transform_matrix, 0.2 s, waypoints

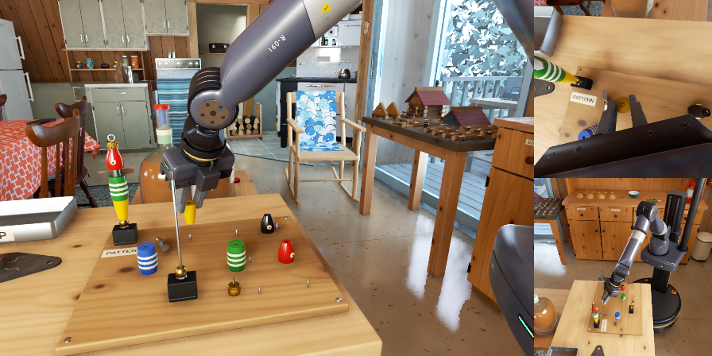R 660 -68 81, 40 -28 -87, -57 -82 0, 24. Camera 355 448 320, 27 -91 -31, -96 -29 0
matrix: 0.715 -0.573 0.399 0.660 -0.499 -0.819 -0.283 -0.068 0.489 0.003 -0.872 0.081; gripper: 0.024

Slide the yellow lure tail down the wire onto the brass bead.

matrix: 0.720 -0.567 0.400 0.607 -0.498 -0.824 -0.271 -0.018 0.484 -0.004 -0.875 0.144; gripper: 0.000
